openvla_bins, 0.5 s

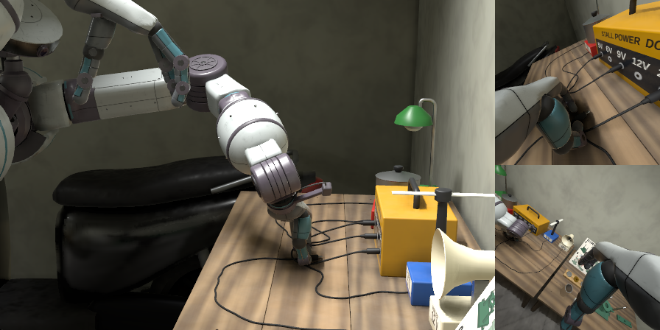R -173 -105 1061, 0 98 22, 100 0 1, 119, tips 21 -14 152, 30 130 154, 6 130 155. L 130 212 1605, 18 96 20, -12 22 -97, 12, tips 25 -36 133, 26 -81 135, 9 -54 93. Base. Camera 558, 0 -98 -22

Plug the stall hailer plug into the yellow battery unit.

128 128 128 128 128 128 255 128 128 128 128 128 128 128 128 128 129 128 128 128 128 128 9 128 125 128 129 134 128 128 128 128 128 128 128
